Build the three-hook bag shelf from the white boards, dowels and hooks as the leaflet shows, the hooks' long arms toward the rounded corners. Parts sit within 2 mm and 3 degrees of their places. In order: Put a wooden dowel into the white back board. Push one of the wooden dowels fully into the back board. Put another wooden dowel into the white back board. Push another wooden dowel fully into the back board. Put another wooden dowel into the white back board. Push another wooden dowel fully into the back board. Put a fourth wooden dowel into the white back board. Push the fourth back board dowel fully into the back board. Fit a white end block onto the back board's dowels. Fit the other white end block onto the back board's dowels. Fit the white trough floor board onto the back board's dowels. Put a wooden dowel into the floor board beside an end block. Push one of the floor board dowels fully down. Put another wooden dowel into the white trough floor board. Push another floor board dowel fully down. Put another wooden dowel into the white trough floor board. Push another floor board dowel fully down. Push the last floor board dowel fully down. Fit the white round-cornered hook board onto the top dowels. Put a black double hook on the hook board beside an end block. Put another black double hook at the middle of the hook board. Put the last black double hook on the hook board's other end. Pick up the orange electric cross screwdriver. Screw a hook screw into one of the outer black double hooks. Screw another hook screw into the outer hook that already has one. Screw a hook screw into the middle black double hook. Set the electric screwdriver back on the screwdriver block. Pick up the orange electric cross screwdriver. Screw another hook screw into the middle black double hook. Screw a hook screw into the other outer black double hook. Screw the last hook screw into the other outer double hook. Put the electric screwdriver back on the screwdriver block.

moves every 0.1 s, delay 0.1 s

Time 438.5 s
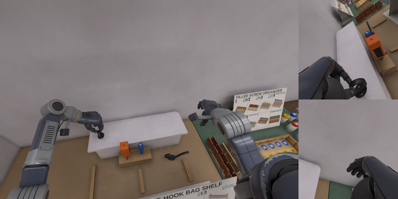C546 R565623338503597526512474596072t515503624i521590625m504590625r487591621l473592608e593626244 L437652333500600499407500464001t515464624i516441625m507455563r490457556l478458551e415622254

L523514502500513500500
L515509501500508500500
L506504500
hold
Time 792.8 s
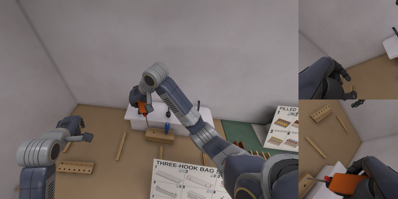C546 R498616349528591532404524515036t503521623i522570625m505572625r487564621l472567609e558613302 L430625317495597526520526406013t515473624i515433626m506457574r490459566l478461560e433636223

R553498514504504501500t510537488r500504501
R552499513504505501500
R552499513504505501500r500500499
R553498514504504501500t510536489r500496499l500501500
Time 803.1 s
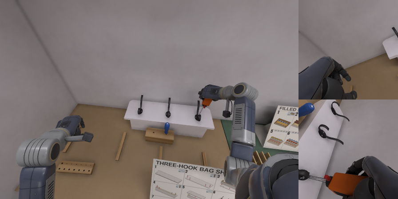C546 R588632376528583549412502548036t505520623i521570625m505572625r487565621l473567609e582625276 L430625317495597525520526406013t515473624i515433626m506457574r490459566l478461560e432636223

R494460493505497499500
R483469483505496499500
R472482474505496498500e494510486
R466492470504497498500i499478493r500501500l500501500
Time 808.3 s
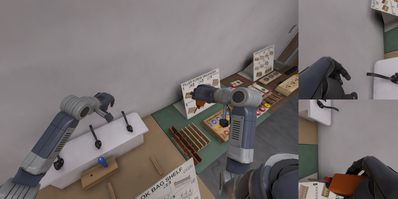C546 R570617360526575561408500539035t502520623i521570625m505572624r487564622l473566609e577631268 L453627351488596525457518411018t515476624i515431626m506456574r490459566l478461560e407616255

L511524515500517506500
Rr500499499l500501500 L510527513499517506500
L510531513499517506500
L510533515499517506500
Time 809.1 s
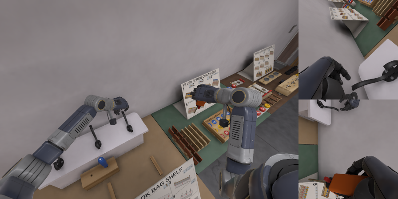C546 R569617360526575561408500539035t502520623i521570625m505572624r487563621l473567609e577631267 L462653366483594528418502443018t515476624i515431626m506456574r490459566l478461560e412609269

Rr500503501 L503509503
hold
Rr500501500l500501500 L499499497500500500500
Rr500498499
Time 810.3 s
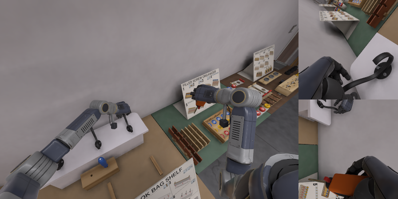C546 R570618360526575561408500539035t502520623i521570625m505572624r487564621l473567609e577631267 L463663367483594529413499450018t515476624i515431626m506456574r490459566l478461560e416610271

Lt500495500i500505500
Lt500494500
Lt500494500i500506500
Lt500495500i500506500
Lt500496500i500506500
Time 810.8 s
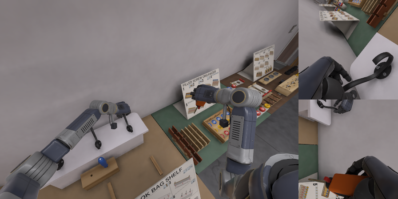C546 R570618360526575561408500539035t502520623i521570625m505572624r487564621l473567609e577631267 L463663367483594529413499450010t515471624i515435626m506456574r490459566l478461560e416610271

Lt500496500i501506500
Lt500496500
Lt500495500i500501500
Lt500497500i500500499
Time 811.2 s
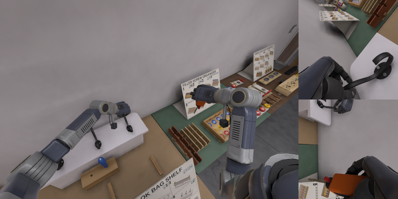C546 R569618360526575561408500539035t502520623i521570625m505572624r487564621l473567609e577631267 L463663367483594529413500450003t515467625i516440626m506456574r490459566l478461560e415610271

Lt501490497i502513496m500500499r500500499l501500499
Lt502481492i504524490m500500497r500500497l501500497
Lt503473488i506531486
Lm500500497r500500497
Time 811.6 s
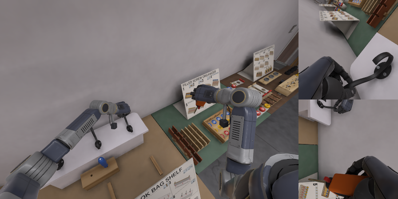C546 R570618360526575561408500539035t502520623i521570625m505572624r487564621l473567609e577631267 L463663367483594529413500450000t516464624i517441626m506456573r490459565l479461559e416610271

Lm500500497r500500497l501499497
Lm500500497
Lt503473488m500500497r500500497
Lm500500497r500500497l500500498
hold
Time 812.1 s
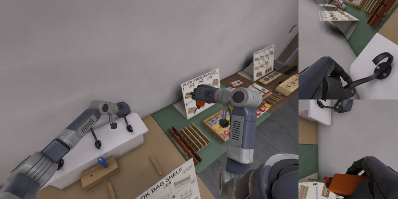C546 R569618360526575561408500539035t502520623i521570625m505572624r487564621l473567609e576631267 L463663367483594529413500450000t515464624i516443626m507456568r490460561l479460555e415610271

Lm500500497r500499497l500500498
hold
hold
Lm500499498r500499498l500499499
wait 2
Lm500500499r499499499l500499499
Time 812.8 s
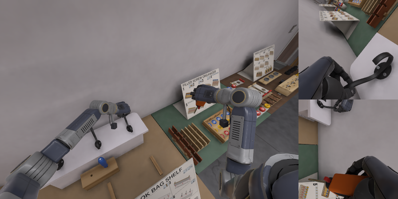C546 R569618360526575561408500539035t502520623i521570625m505572624r487564621l473567609e576631267 L463663367483594529413500450000t515464624i516442626m507455563r490458556l478459551e415610271

hold
L498498498
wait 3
L497498498
L496499497
L495499497
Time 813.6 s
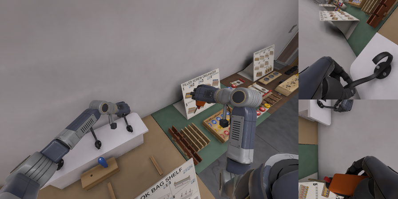C546 R569618360526575561408500539035t502520623i521570625m505572624r487564621l473567609e576631267 L462663367483594529413500450000t516464624i516442626m507455563r490457556l478458551e415610271

L495498497
L495498497
L496499497
L497499497
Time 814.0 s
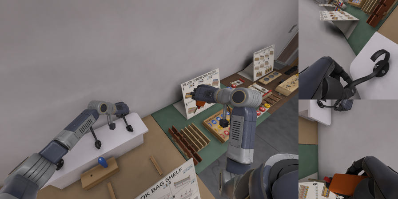C546 R569618360526575561408500539035t502520623i521570625m505572624r487564621l473567609e576631267 L461663366483594529413500450000t517464624i516442626m507455563r490457556l478458551e414610270

Lt501475489
hold
hold
hold
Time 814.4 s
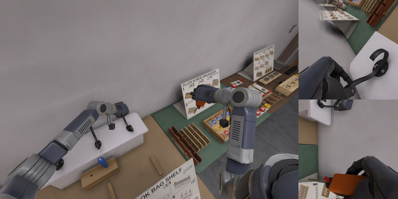C546 R569618360526575561408500539035t502520623i521570625m505572624r487564621l473567609e576631267 L461663366483594529413500450000t517464624i516442626m507455563r490457556l478458551e414610269

hold
L499499498t500475489
L500499499
L501499499
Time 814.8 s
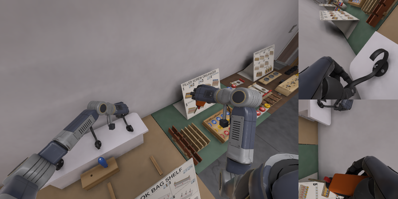C546 R569618359526575561408500539035t502520623i521570625m505572624r487564621l473567609e576631267 L461663366483594529413500450000t517464624i516442626m507455563r490457556l478458551e414610269

L501498499
L502498500
L502499500
hold
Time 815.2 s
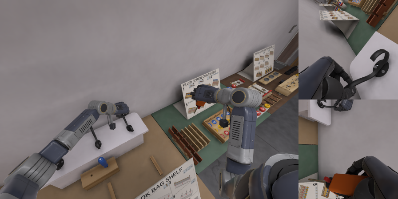C546 R570618360526575561408500539035t502520623i521570625m505572624r487564621l473567609e577631267 L461663367483594529413499450000t517464624i516443626m507455563r490457556l478458551e415610270

Lt499473488
L501499499
hold
hold
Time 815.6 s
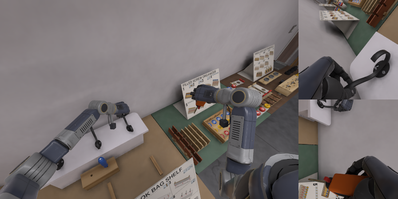C546 R569618360526575561408500539035t502520623i521570625m505572624r487564621l473567609e577631267 L462663367483594529413500450001t516465624i516443626m507455563r490457556l478458551e415610271

hold
L501498499
L502498499
hold
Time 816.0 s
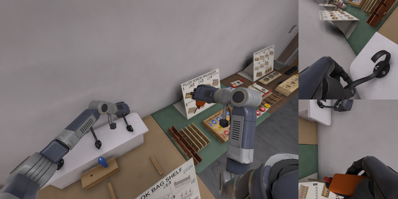C546 R570618360526575561408500539035t502520623i521570625m505572624r487564621l473567609e577631267 L462663367483594529413500450001t516465624i516443626m507455563r490457556l478458551e415610271

L501499499
L501498499
hold
hold
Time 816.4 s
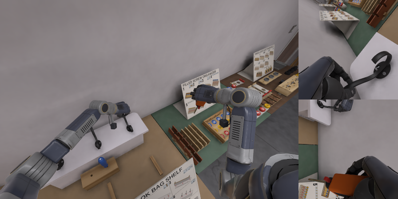C546 R570618360526575561408500539035t502520623i521570625m505572624r487564621l473567609e577631267 L463663367483594529413500450001t515465624i516443626m507455563r490457556l478458551e416610271

hold
Rt510537489i500478493m499487496r501498500l500499500
hold
Rm499487495r500501500
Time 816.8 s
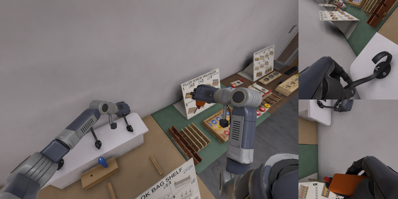C546 R570618360526575561408500539035t502520623i522570625m505572625r487564621l473567609e577631267 L463663367483594529413500450001t515465624i516443626m507455563r490457556l478458551e416610271

Ri498479493r500503501
L501499499
Ri497480493r500498500l500501500
hold
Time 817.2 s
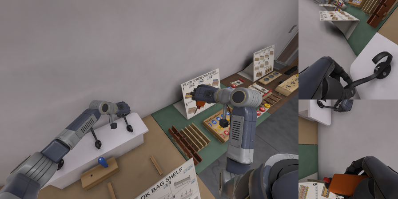C546 R570618360526575561408500539035t502521623i524569625m505572625r488566622l473566609e577631267 L463663367483594529413500450001t515465624i516443626m507455563r490457556l478458551e416610271

Rr500498499
Ri498479493m499487496r500502500l500499500
Rm500486495r500504501
Rr500501500
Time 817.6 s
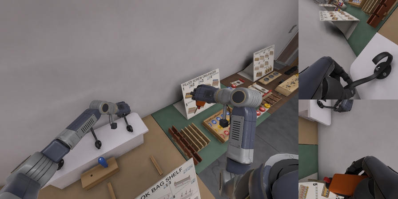C546 R570618360526575561408500539035t502521623i523569625m504572625r488564621l473567609e577631267 L463663367483594529413500450001t515465624i516443626m507455563r490457556l478458551e416610271

Rt511537489m500487496r500497499l500501500
hold
L499498498
Rm499486495r500501501l500499500
hold
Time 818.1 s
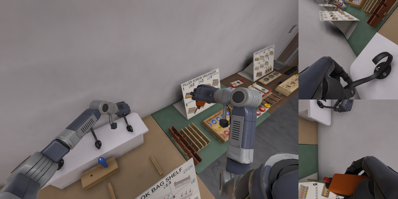C546 R570618360526575561408500539035t502521623i523569625m505572625r488563621l473567609e577631267 L463663367483594529413500450001t515465624i516443626m507455563r490457556l478458551e416610271

hold
hold
Rr500501500l500501500
L500499499
hold
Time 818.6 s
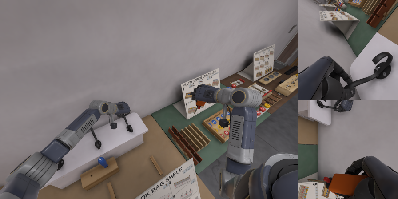C546 R570618360526575561408500539035t502521623i523569625m504572625r488565622l473567609e577631267 L463663367483594529413500450001t515465624i516443626m507455563r490457556l478458551e416610271

L500498499
Rt512537489r500499499l500499500
hold
hold
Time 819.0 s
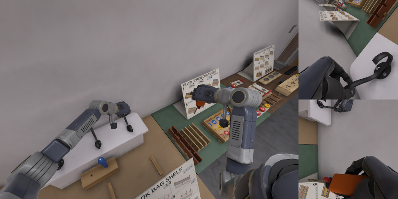C546 R570618360526575561408500539035t503521623i523570625m504572625r488565621l473567609e577631267 L463663367483594529413500450001t515465624i516443626m507455563r490457556l478458551e416610271

Rm500487495r500497499l500501500
hold
L501498499
Rt510537488i498478492r500501501l500499500
hold
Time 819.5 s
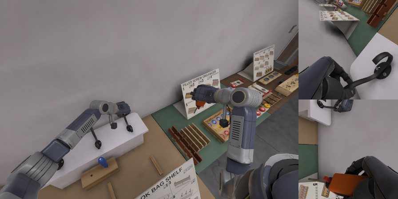C546 R570618360526575561408500539036t503520623i523570625m504572625r487563620l473567609e577631267 L463663367483594529413500450001t515465624i516443626m507455563r490457556l478458551e416610271

Rr500502501
L501499499
Rm500487496l500501500
hold
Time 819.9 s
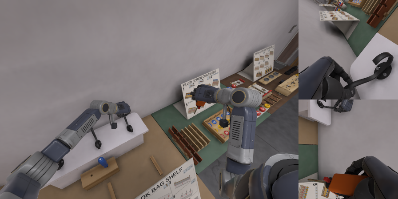C546 R570618360526575561408500539035t502521623i523569625m505572625r487564622l473566609e577631267 L463663367483594529413500450001t515465624i516443626m507455563r490457556l478458551e416610271

hold
hold
L501498499
hold
hold
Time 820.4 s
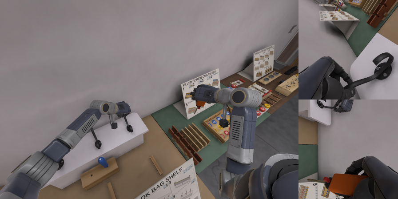C546 R570618360526575561408500539035t502521623i523569625m505572625r487565622l473567609e577631267 L463663367483594529413500450001t515465624i516443626m507455563r490457556l478458551e416610271

L500498498
L499498498
L498499498t502472488
L497499498
L497498497
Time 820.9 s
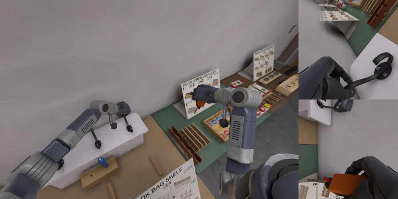C546 R569618360526575561408500539035t502521623i523569625m505572625r487565622l473567609e577631267 L463663367483594529413500450001t515465624i516443626m507455563r490457556l478458551e416610271

L496498497
hold
hold
Rt512537488l500499500
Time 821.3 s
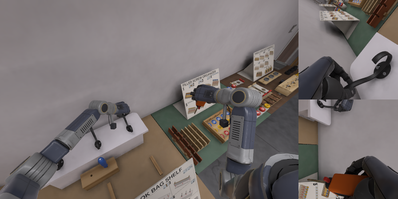C546 R569618359526575561408500539035t502521623i523569625m505572625r487565622l473567609e576631267 L462663367483594529413500450001t515465624i516443626m507455563r490457556l478458551e415610270

hold
hold
hold
L499499498
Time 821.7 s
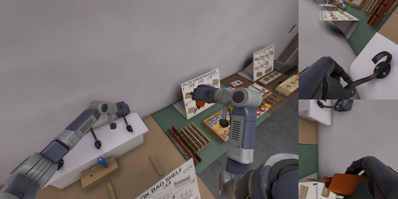C546 R569618359526575561408500539035t503521623i523570625m505572625r487565622l473566609e576631267 L462663367483594529413500450001t515465624i516443626m507455563r490457556l478458551e415610270

hold
hold
hold
hold
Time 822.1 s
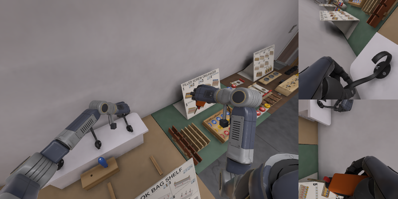C546 R569618360526575561408500539035t503521623i523570625m505572625r487565622l473566609e576631267 L462663367483594529413500450001t515465624i516443626m507455563r490457556l478458551e415610270

L500498499
hold
hold
hold
hold
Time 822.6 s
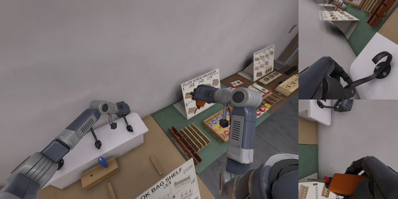C546 R569618360526575561408500539035t503521623i523570625m505572625r487565622l473566609e577631267 L463663367483594529413500450001t515465624i516443626m507455563r490457556l478458551e416610271

hold
L499499498t501478492i504521491
Lt500492498i501507498
Lt500501500i500499500
Lt500502500i500498500
Lt500503500i500497500
Lt500504500i500497500
Lt500510499i499489499m500501505r500500503l500501504
